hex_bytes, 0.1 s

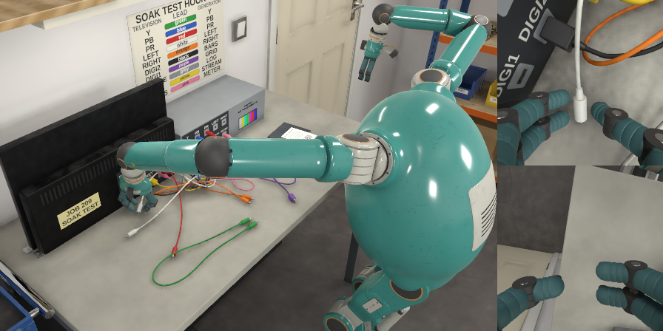R 428 733 1602, -9 99 5, -42 1 -91, 26, tips 0 -22 130, 12 21 131, -12 21 130. L -317 911 1090, -8 95 29, 96 15 -22, 20, tips 0 19 145, 12 -18 147, -12 -18 147. Base. Camera 1785, 0 57 82, 100 -1 0

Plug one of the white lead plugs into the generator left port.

800800800800800800CA680080080080080080080080080080B8037FE800800800EC78007EE7F6800800800800800800800800800
